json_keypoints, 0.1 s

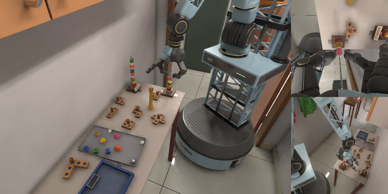R 452 -85 815, 2 -4 -100, 50 -86 5, 24, tips 0 -25 158, 30 119 161, 0 23 161, -30 122 160. Base. Camera 1022 551 1357, -42 -65 -63, -84 55 -1
{"arm": {"points": [448.8, -80.1, 935.3, 440.5, -65.9, 814.4, 462.7, -104.3, 816.5], "thumb": [0.0, -25.0, 157.8], "index": [30.3, 119.2, 161.3], "middle": [0.0, 22.6, 160.6], "ring": [-30.3, 121.7, 159.7]}, "base": [0.0, 0.0, 0.000]}

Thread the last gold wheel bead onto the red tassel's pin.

{"arm": {"points": [448.9, -80.1, 935.3, 440.6, -65.9, 814.4, 462.7, -104.2, 816.5], "thumb": [0.0, -24.8, 157.9], "index": [30.3, 123.7, 157.9], "ring": [-30.3, 123.8, 157.8]}}
